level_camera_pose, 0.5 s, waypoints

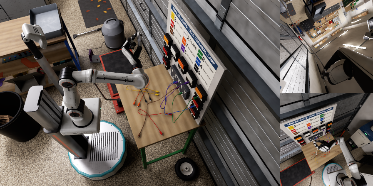R -63 888 975, 40 -42 81, -90 0 44, 0, tips 21 53 177, 22 82 179, 9 65 89, -15 62 79, -31 60 72. Base. Camera 1564, -5 85 53, 100 5 0
R484722494540458581410500544000t500500500i500500500m500500500r500500500l500500500 B500500500

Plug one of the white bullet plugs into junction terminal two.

Rt501511497i501489497
